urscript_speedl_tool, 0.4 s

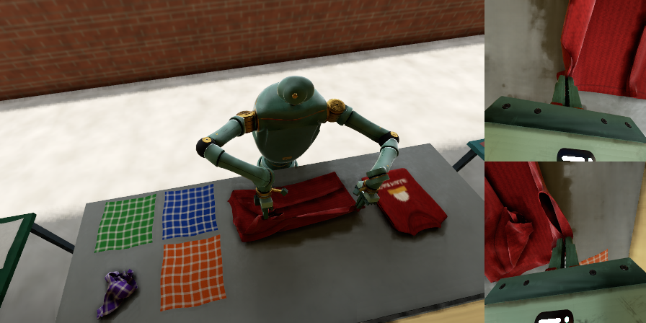R 64 987 471, 6 93 -35, 15 -36 -92, 4. L 535 1079 558, -11 98 -17, -19 15 97, 4. Base. Camera 1955, -3 78 62, 100 4 0

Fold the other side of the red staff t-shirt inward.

speedl(in_tool([0.000, 0.053, 0.022, -0.01, -0.01, 0.02]), a=5) # right
rq_move(242) # right
speedl(in_tool([-0.002, -0.072, 0.013, 0.01, -0.01, 0.03]), a=5) # left
rq_move(243) # left
set_base([-0.062, -0.020, 0.032])
